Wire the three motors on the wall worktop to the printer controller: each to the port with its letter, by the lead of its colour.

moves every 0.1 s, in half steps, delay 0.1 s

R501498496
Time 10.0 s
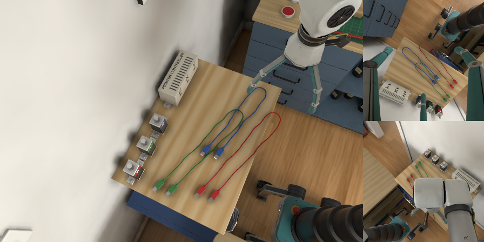C568 R557670343500600500461500408175t500404700i583548700m417548700e634571380

hold
R502498493496500501500
R502496487491502503500e518508507
R503496480484502504500e528510509
R503492472477504508500e537510509
R501488463470504512500e546516513
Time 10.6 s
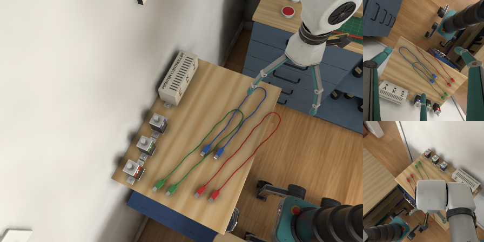C568 R557669340498600492460492409175t500404700i583548700m417548700e637572380

R496482459463508516500e556522515
R489474455457510519500e563528516
R479464453452512525500e570534518
R468454456447516532500e575542519
R458442465444522537500e582550521
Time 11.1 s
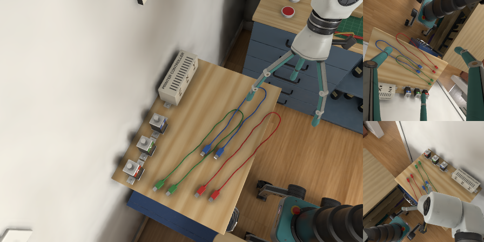C568 R553663329481590462458457420175t500404700i583548700m417548700e650576383

R449432477443528542500e583560522
R439422495440534544500e583570522
R433418517441540546500e580580522
R429422544443548544500e577590522
R430436568444556540500e569598522
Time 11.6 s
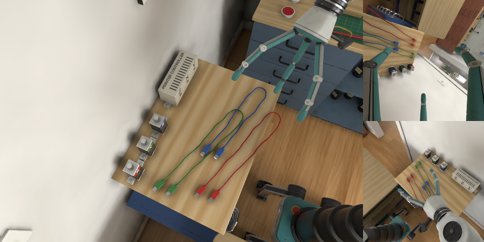C568 R537645328444556439462417459175t500404700i583548700m417548700e666589387

R432460588446560533500e561604522
R439492604449562522500e551614523
R448532607453562509500e538616522
R456574596456560495500e522616520
R466614574459554481500e510610519
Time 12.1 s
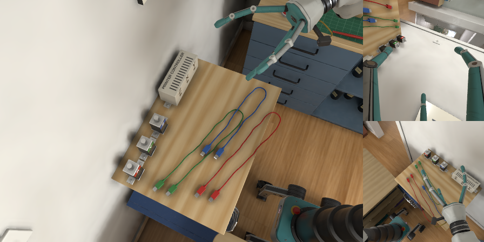C568 R523643351413525457468406509175t500404700i583548700m417548700e675612391

R477640545464544468500e497608517
R484648515469534460500
R492638489474522456500
R495614477479514456500
R500588469482506459500
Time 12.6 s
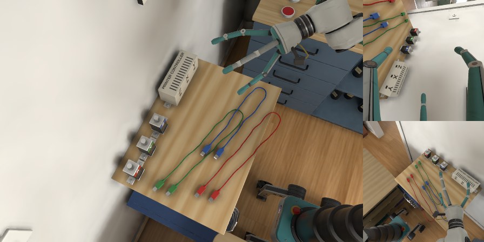C568 R519674357413541471450422539175t500404700i583548700m417548700e670632395

R505562462485500462500e466536511
R508542456488496464500e466518511
R509524452491492467500e463506511
R512516446491488470500e463498511
R516508442492484472500
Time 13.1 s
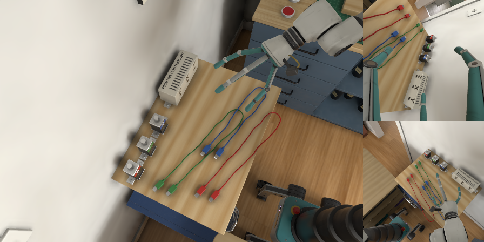C568 R521685348427558463431442544175t500404700i583548700m417548700e662637397

R521502441492482474500
R525498442493480476500
R526496444496480479500e473492507
R528492448496480482500e477488505
R526492452497482483500e480488505
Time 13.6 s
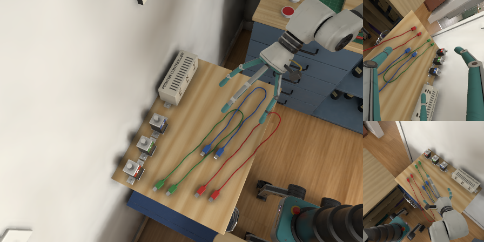C568 R527686336444567452417457536175t500404700i583548700m417548700e655637399

R525492459497484486500e480492503
R522492468497488489500e487494501
R517494475497490491500e493492501
R513494482e496496499
R506496489500496497500
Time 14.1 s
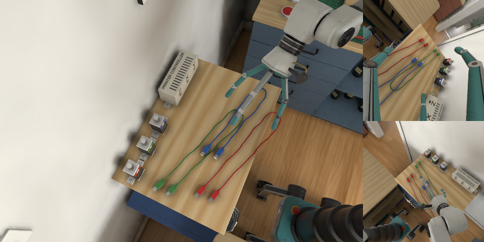C568 R532685329454570446411464529175t500404700i583548700m417548700e651636400

R503496494
R501498496
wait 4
R501496496
R502496493
hold
hold
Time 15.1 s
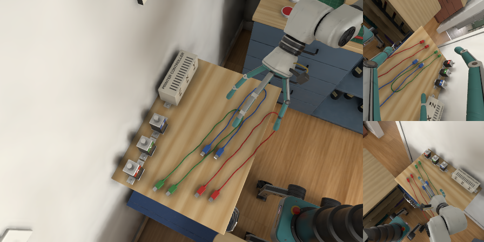C568 R533685328455571445411465528175t500404700i583548700m417548700e651636400

hold
R482514501t500501500i499500500m501500500
R463532505t500507500i494497500m506497500
R443560505t500512500i490494500m510494500
R438580499t500511500i490494500m510494500
R448598487t500511500i491494500m509494500
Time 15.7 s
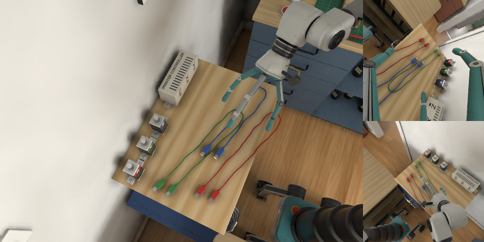C568 R526691329455571445411465528158t500414700i574543700m426543700e643640400

R464608474t500511500i491494500m509494500
R485606464t500511500i491495500m509495500e472540494
R499596459t500511500i490495500m510495500e483534494
R506578460t500511500i490495500m510495500
R506558466t500511500i490494500m510494500
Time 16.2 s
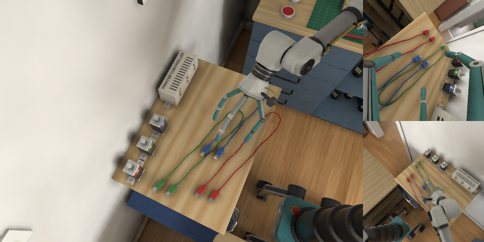C568 R520714324455571445411465528122t500433700i559534700m441534700e635649399

R503534477t500511500i490494500m510494500
Rt500511500i490494500m510494500
Rt500511500i490494500m510494500
Rt500512500i490494500m510494500
Rt500512500i490494500m510494500
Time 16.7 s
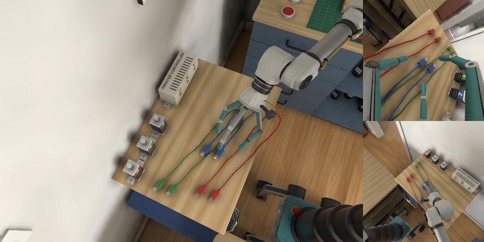C568 R521720320455571445411465528084t500452700i542524700m458524700e635651398

Rt500512500i490494500m510494500
Rt500512500i489494500m511494500
Rt500513500i489494500m511494500
Rt500513500i489494500m511494500
Rt500506500i495497500m505497500
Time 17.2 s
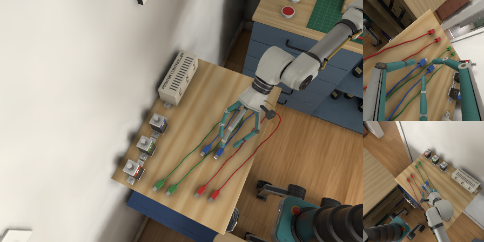C568 R521720320455571445411465528043t500474700i525515700m475515700e635651398

Rt500504500i495497500m505497500
R500500497t500505498i495497498m505497498
R496500490t500501500i499499500m501499500
R488502481i499499500m501499500
R482510473i500500501m500500501
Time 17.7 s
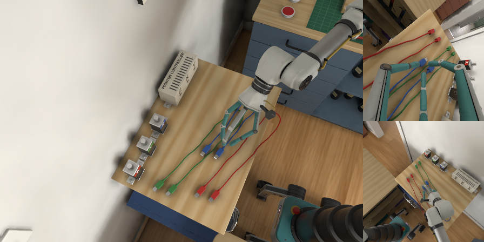C568 R520720320455571445411465528028t500481699i518510699m482511699e633652398

R481520471
R485528476
R492530483
R496528490
R499524493
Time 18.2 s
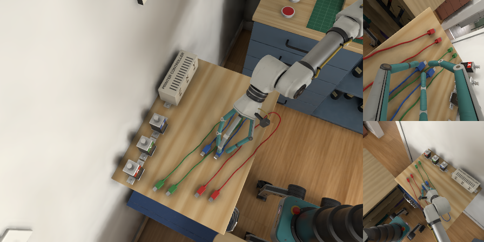C568 R517725315455571445411465528028t500480700i518510700m482510700e629656397

hold
R500506497
hold
Rt500502500i498499500m501499500
Rt500506500i495497500m504497500
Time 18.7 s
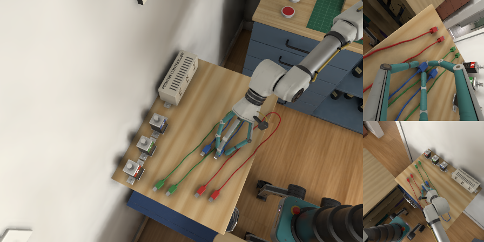C568 R516728315455571445411465528026t500480700i517510700m484510699e628657396

hold
Rt500505500i495497500m504497500
Rt500506498i493496498m506496498
Rt500514495i485491494m515490494
Rt500519493i480489491m522485490
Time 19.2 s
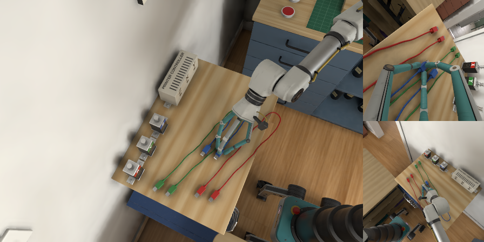C568 R516728315455571445411465528010t500487699i506503697m489510699e628657396

Rt500516494i486492493m519486491
Rt500513496i490494496m516487493
hold
hold
R501486499500506500500t500512495i492496497m515487493
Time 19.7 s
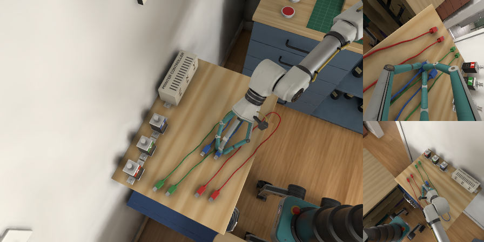C568 R516728315455570445411465528008t500488699i504502696m489510699e628657396

R501472501500514500500t500511496i493496498m514488494
R498460510500526503500t500509497i497498499m510490495
R497456520501534504500t500507498i498499500m509490496
R493460530500540506500
R488466539500544506500
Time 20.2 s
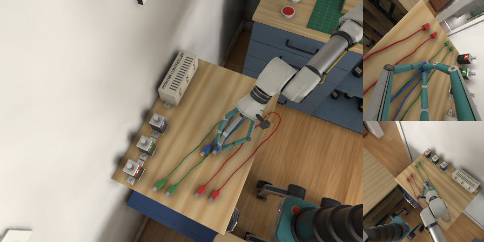C568 R515721319445570455418463544008t500488699i504502697m489510699e634658397

R484474544498546507500t500507498i499499500m508491497
R484480546498546507500i499500500m507491497
R482486548498546507500t500506498e523518495
R482488551498546507500t500505498i500501500m506492497
R479492553498546507500i501501500m505492497
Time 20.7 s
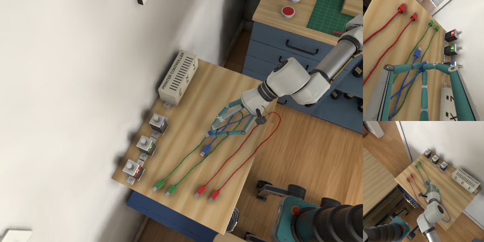C568 R510717331430567476439461569009t500487699i504503697m489510700e639662396

R477496553500546506500t500505499
R477498553500546506500t500507498i499499499m507491497
R475500552498546507500t500509497i495497498m510490496
R474502553498548507500t500510497
R472504552498548507500
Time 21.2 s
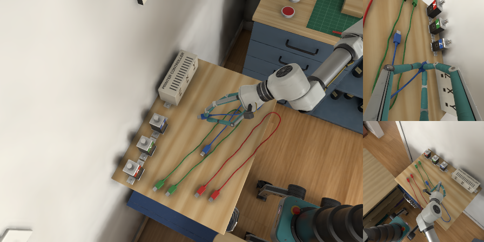C568 R504717345423563500467460585008t500488699i504502696m489510699e637670392

R468506550500548506500i497498499
R465510550500546506500e459542475
R464512546500544506500t500508497i499498499m509491496
R464514541500540506500t500507498i499499500m508491497
R466514531500534503500
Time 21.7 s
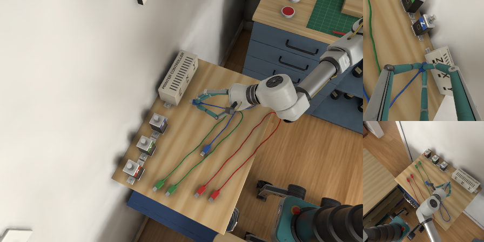C568 R497719358425561525499460592009t500488699i504503696m489510700e628680386

R470514521500526503500
R480506511501516501500t500507498i499499500
Rt500506498i501500500m506492497
Rt500505498m505492497
Rt500504499i502501501m504493498
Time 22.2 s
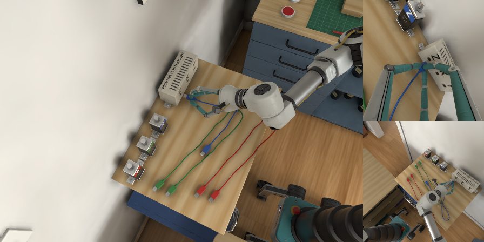C568 R493721362428560534510460591009t500487699i505503697m489510700e623685383

Rt500505499i501500501
R500498497t500508497i496498499m508491496
R497498497499504499500i496498498
R494500497496508499500t500507498i498499499m507492497
R492498497493510496500i499500500
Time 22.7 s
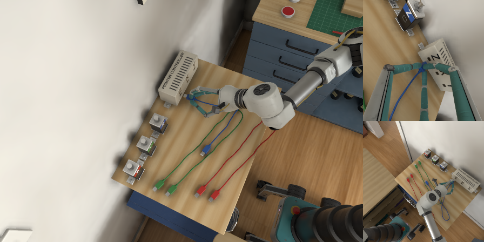C568 R493721362429560535512461591009t500487699i505503697m489510700e622685382

R492498497493512496500t500509497i497498499m509490496
R490496498494508497500t500508497i498498499
R492498500i499499499m508491496
R490498501t500507498
R491498503t500508497i498499499m509490496
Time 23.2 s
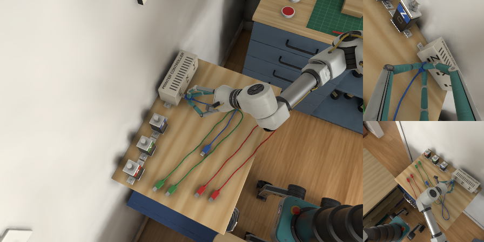C568 R491721362432563537516464592009t500488699i505503697m489510699e618686380

R490496504t500510497i496497498m511489495
R490496504t500511496i495496498m512488494e494490506
R490496504t500512496i494496498m513487494
R490498504
R490500504t500513495i493496497m515486493
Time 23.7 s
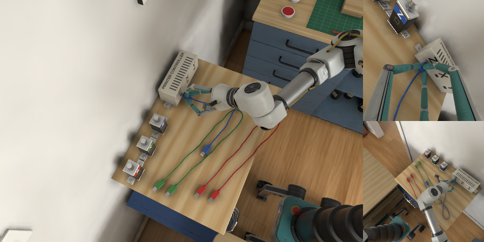C568 R489721363432563537516464592008t500488699i504502696m489510699e617685381

R489500505t500513496i494496498m515487493
R487498507t500512496i495496498m514487493
R489498508t500513496i495496498m516487493
hold
Rt500514495m517486492
